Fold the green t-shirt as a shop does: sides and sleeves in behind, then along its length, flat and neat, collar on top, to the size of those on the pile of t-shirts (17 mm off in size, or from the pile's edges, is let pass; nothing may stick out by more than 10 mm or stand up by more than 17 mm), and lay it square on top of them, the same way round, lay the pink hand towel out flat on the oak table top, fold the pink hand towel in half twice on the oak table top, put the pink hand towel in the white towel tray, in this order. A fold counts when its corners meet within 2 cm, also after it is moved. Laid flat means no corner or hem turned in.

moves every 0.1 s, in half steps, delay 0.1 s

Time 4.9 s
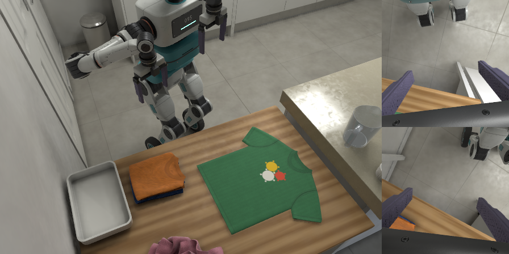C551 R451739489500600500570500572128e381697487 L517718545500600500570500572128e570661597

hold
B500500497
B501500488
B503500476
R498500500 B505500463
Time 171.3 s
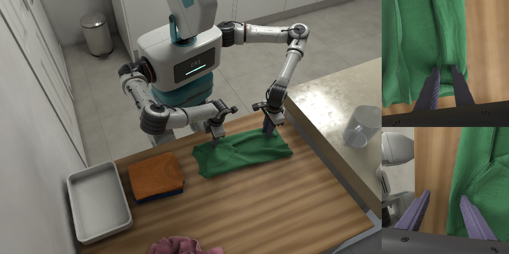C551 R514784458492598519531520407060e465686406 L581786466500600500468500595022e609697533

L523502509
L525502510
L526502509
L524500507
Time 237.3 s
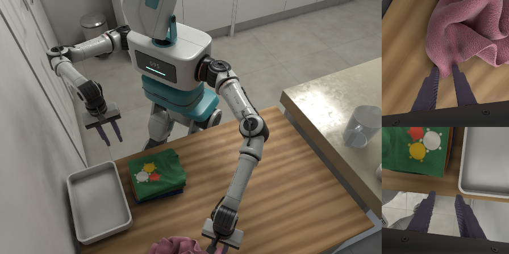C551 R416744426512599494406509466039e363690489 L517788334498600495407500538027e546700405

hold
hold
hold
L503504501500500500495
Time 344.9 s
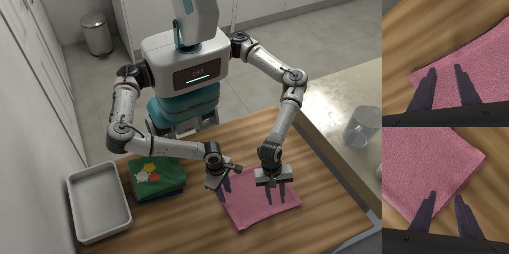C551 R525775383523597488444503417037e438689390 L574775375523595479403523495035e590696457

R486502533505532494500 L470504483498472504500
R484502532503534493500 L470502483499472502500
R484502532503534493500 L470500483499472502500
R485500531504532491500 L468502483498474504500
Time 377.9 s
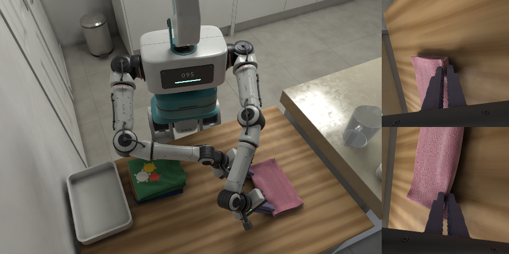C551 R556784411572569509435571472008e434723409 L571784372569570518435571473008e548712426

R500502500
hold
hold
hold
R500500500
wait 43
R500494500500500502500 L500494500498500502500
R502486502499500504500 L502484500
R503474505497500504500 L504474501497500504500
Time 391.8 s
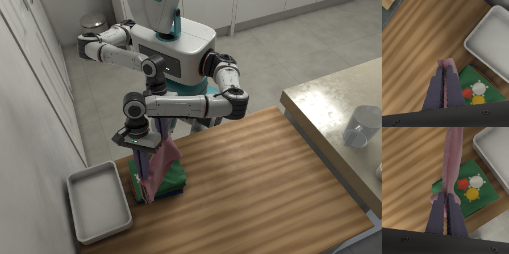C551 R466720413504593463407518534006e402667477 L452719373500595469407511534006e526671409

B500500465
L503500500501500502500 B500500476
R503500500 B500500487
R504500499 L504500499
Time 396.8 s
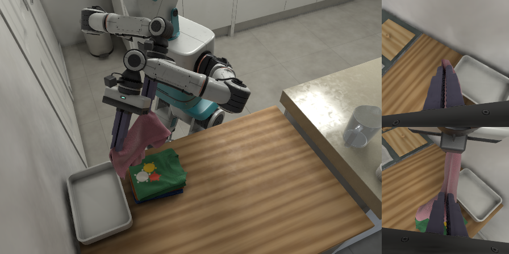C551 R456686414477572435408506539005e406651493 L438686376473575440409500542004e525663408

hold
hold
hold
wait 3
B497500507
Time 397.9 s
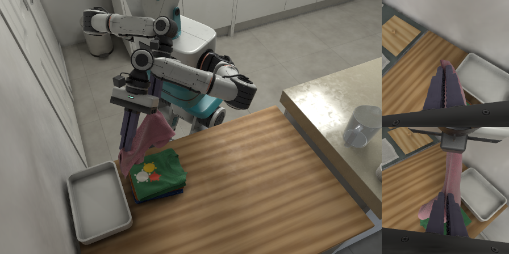C551 R463686416481573434406506534005e410652492 L448686377477576439407501537004e534663413

B469498565
B467498570
L502500499 B466498572
B466498572
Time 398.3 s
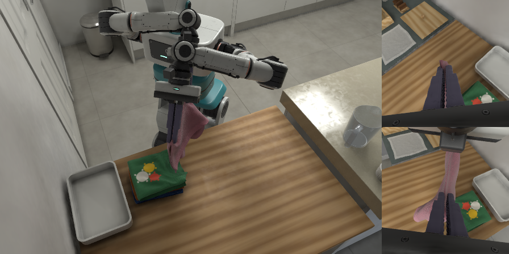C551 R492686426494572431401506515005e425651490 L484686384488575436402500519004e562663436

B469498567
B472498559
R498500499 B477498549
L498502499 B483499536
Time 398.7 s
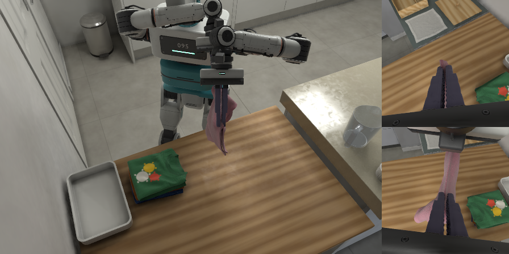C551 R520686442508572431400506495005e440651491 L520685400501575434400499498004e586663466

R498500498 B490500522
R495500497502500500500 L497502494 B496500509
L495502495
hold
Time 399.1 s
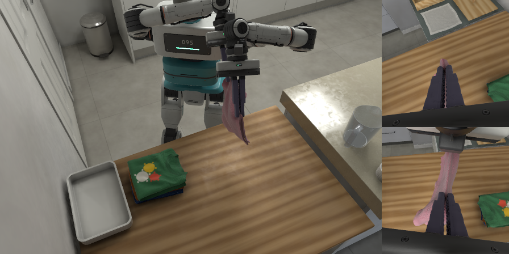C551 R529686449513572432401506488005e446651492 L533686407506575434400499491004e593663479

hold
hold
R500500500500500500500 L500500500500500500500
hold
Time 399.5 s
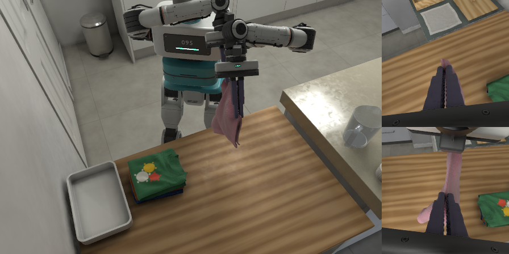C551 R528686449513572432401506488005e446652492 L532686407506575435400500491004e592663478

hold
hold
hold
hold
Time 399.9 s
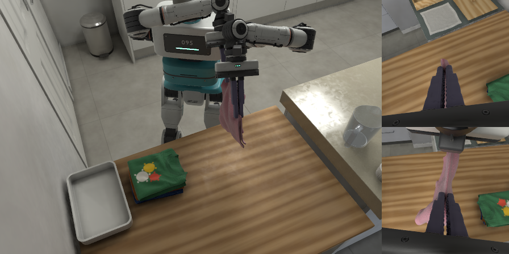C551 R528686449513572432401506488005e446652492 L532686407506576435400500491004e592663478

hold
hold
hold
hold
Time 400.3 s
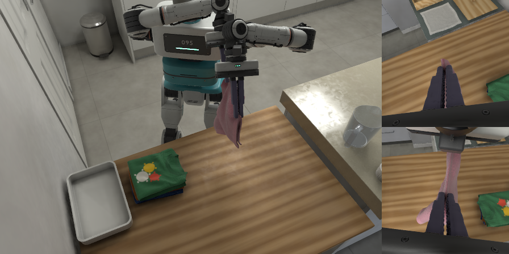C551 R528686449513572432401506488005e446652492 L532686407506576435400500491004e592663478

hold
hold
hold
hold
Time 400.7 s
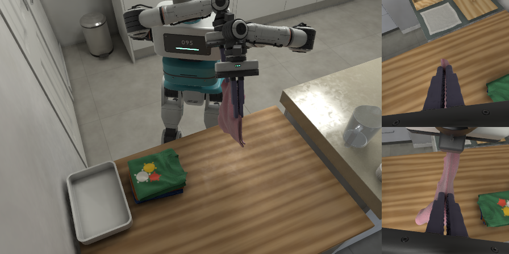C551 R528686449513572432401506488005e446652492 L532686407506576435400500491004e592663478

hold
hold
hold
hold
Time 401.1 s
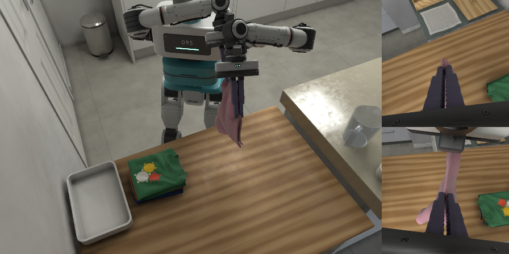C551 R528686449513572432401506488005e446652492 L532686407506576435400500491004e592663478

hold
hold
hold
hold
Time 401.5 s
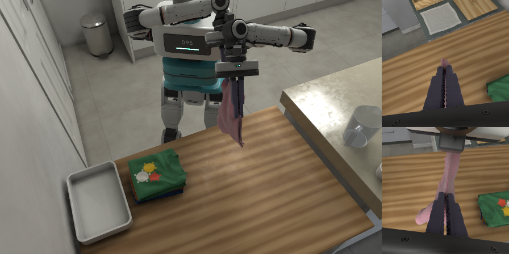C551 R528686449513572432401506488005e446652492 L532686407506576435400500491004e592663478

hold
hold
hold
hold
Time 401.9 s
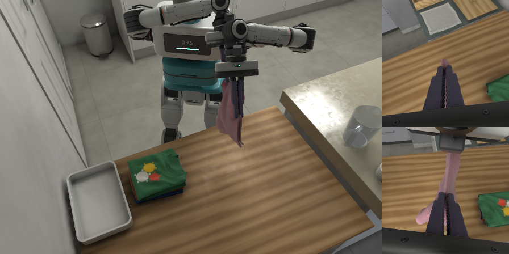C551 R528686449513572432401506488005e446652492 L532686407506576435400500491004e592663478

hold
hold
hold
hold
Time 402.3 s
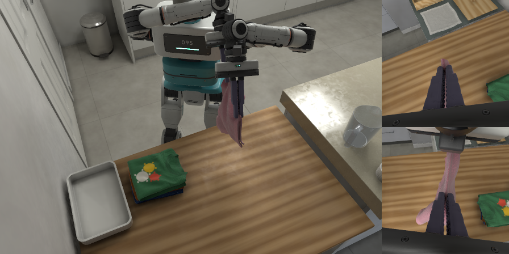C551 R528686449513572432401506488005e446652492 L532686407506576435400500491004e592663478

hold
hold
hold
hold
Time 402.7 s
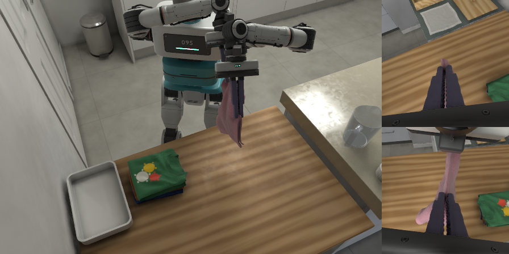C551 R528686449513572432401506488005e446652492 L532686407506576435400500491004e592663478

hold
R500500502500500500513
hold
R500498500
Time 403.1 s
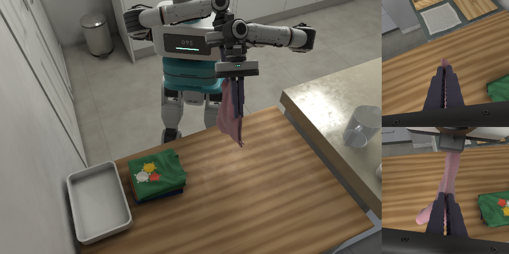C551 R528686449512572432401506489005e446652492 L532686407506576435400500491004e592663478

hold
hold
hold
R500500500500498500516
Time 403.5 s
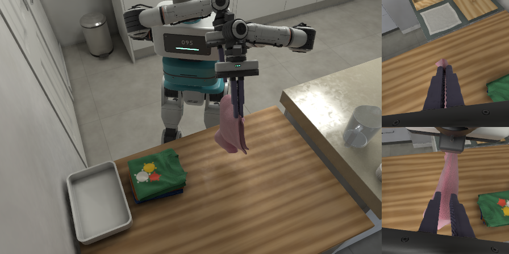C551 R528686449512572432401506488018e446651492 L532686407506575435400500491004e592663478

R500498500
R500496500500500500500e503508495
R498492498e503508495
R493488497
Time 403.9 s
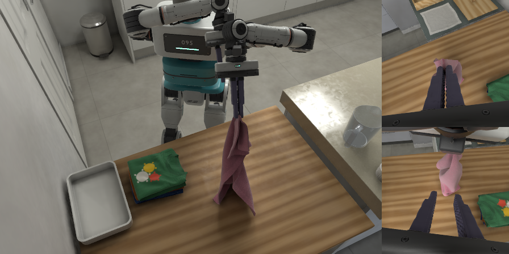C551 R528685449513572432401506488034e446652492 L532686407506575435400500491004e592663478

R485488496 L502496500
R477496493 L504492499
R464502487 L508486499
R449504482 L510480496
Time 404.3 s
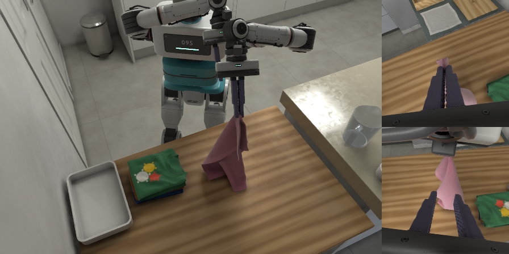C551 R525683448513572432401506488034e443652491 L532685407506575435400500491004e592663478

R440506479 L512476496
R438508481500498500500 L512476500500502498500
R443512483498488500500 L513478504497508492500
R451514483494476501500 L511480506494516485500
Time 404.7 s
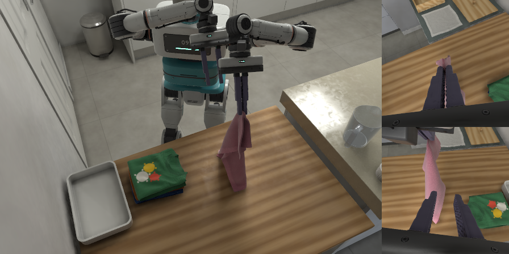C551 R513685444514572432401506487034e431654489 L535680406506575435400500492004e592662479

R459518484492470499500 L509480509493524481500
R464520487492468499500 L510482511493526479500
R466520489492468501500e422556496 L510484513493526479500
R466520489492468501500e427564497 L510486513493526479500
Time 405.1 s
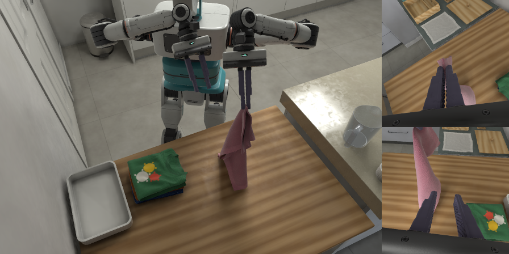C551 R504688441528568433406505466034e412663487 L537676408504571430401513507004e596662482

R466520489492468499500 L510484513493526481500
R466520487492468499500 L510484513493526481500
R468520489492470499500 L510484515493526479500
R472520490492470499500 L509486517493526479500
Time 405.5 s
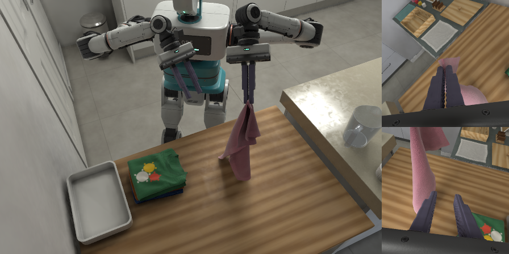C551 R496693438544564437417502444034e396676489 L539673411500567426407528525004e601663485

R476518492494474499500 L510486523494524477500
R478518491495482497500 L510488527496522474500
R483518493495488495500 L511490531496520472500
R485518494495490495500 L511492533496518472500
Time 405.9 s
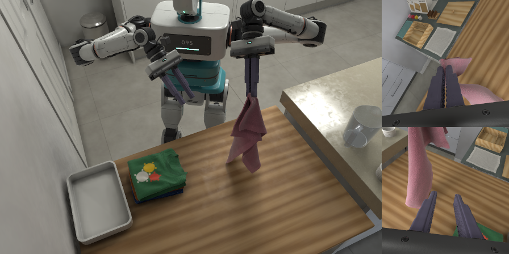C551 R491697436556560443429501430034e386686493 L541670415498563423420545539004e605664489

R487518496495492497500 L511492535498518472500
R487518496495490495500 L511490535498518472500
R489516496495490495500 L511492535496518472500
R489518494495490495500 L511492535496518472500e516496522
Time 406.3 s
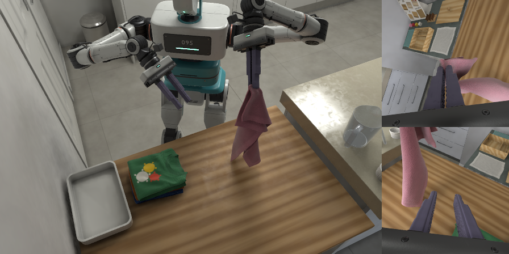C551 R487701435564555446435500424034e380695497 L544668424500561421439563548004e608664493

R489516496495490495500 L511492535496518474500
R487514496497490494500 L509492533496516476500
R491512495497492496500 L508494525497514478500
R493510495498496498500 L507494517500510484500
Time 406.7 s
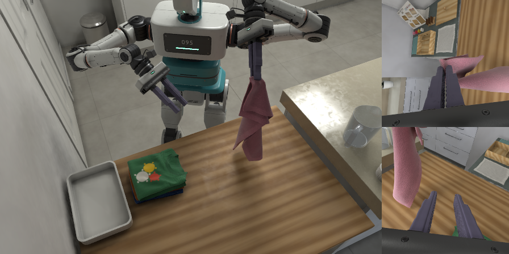C551 R485705434569551449441500419034e377700500 L546666431501558418458574552004e611664496

R498506498498498498500 L504498512500506490500
hold
hold
hold
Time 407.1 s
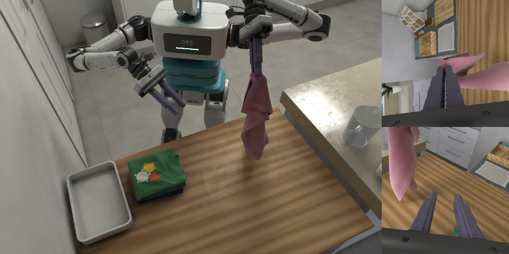C551 R484706433571550450442500418034e376701501 L547666433501558418465577554004e611664497

hold
L500498500
R498500500 L500498498
R496500499 L495500497498502500500 B500500501
